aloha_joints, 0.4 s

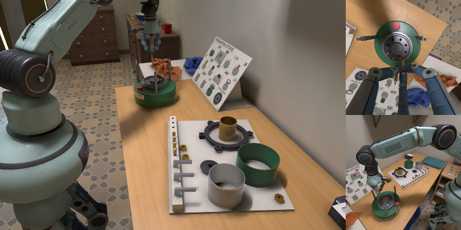R joints -48 50 53 -4 74 -34, 440 491 262, 0 0 -100, 12 99 0, 6, tips 0 -11 145, 10 6 145, -9 5 145. Torso joints 315. Base. Camera 228 -729 644, 21 82 -53, 97 -26 -1
[-0.844, 0.881, 0.921, -0.066, 1.290, -0.588, 0.04, 0.000, -0.011, 0.145, 0.010, 0.006, 0.145, -0.009, 0.005, 0.145, 0.315, 0.000, 0.000, 0.000]

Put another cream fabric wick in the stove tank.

[-0.849, 0.978, 0.938, -0.070, 1.171, -0.596, 0.18, 0.000, 0.013, 0.129, -0.021, -0.013, 0.117, 0.022, -0.013, 0.117, 0.315, 0.000, 0.000, 0.000]
